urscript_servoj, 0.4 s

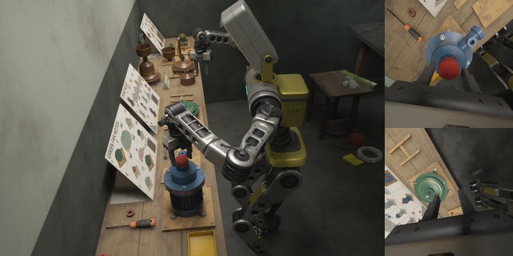R joints 100 89 -80 113 -81 109 -53, 329 -419 282, 0 0 -100, -98 19 0, 44. L joints 100 70 -83 117 100 -103 -4, 371 299 269, 0 0 -100, -79 -61 0, 60. Torso joints 394. Base. Camera 195 1229 1064, 11 -81 -57, -99 -8 -8
servoj([1.7461, 1.5462, -1.3887, 1.9690, -1.4210, 1.8985, -0.9319]) # right
rq_move(154) # right
servoj([1.7418, 1.2169, -1.4482, 2.0362, 1.7508, -1.7966, -0.0720]) # left
rq_move(115) # left
set_torso([0.394])
set_base([0.000, 0.000, 0.0000])

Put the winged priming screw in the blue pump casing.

servoj([1.7457, 1.5462, -1.3891, 1.9680, -1.4214, 1.8979, -0.9329]) # right
servoj([1.8052, 1.0953, -1.3894, 1.9857, 1.8331, -1.8791, -0.0259]) # left
rq_move(214) # left
set_base([0.000, 0.000, 0.0001])
